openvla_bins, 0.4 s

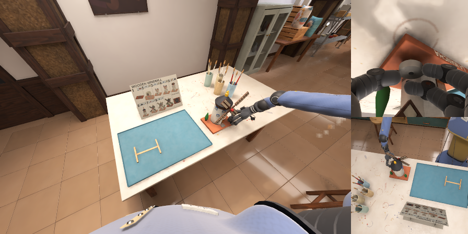R 458 16 978, -50 37 78, -52 60 -61, 17, tips 0 -24 159, 15 28 160, -15 3 157. Base. Head -3 47. Camera 782, -1 -68 -73

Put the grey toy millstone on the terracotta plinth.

129 131 131 128 128 128 4 128 128 128 128 128 128 128 128 128 128 128 128 128 128
